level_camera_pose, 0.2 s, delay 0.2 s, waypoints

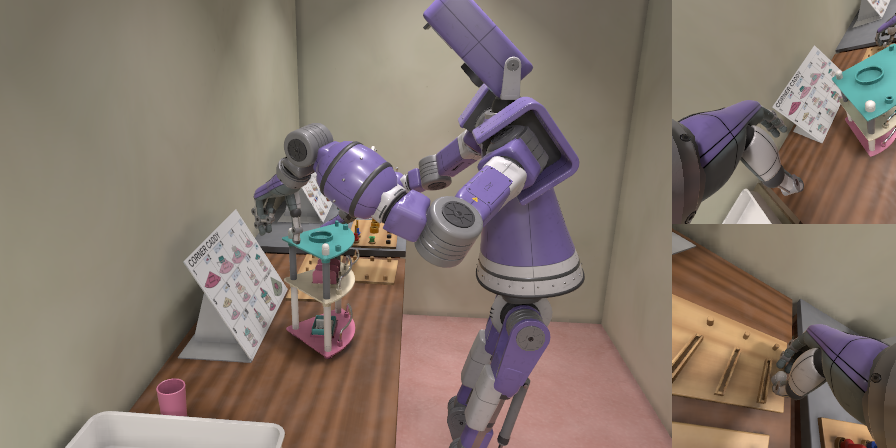R -29 751 1934, 1 100 -1, -92 1 39, 21, tips 15 30 125, 24 66 125, 6 66 126, -10 40 66. L -118 394 1119, 0 100 0, 74 0 -67, 76, tips 15 -1 124, 24 -92 125, 7 -92 125, -10 -41 66. Base. Camera 1566, 0 32 95, 100 1 0
R493688734501600499408501539021t500500500i500500500m500500500r500500500 L470598530500600500574500433076t500500500i500500500m500500500r500500500 B500500500

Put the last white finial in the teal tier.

R493688734500600500408500539000t500509500i500492500m500492500 L470598530500600500574500433077t499501500m500499500 B499500500
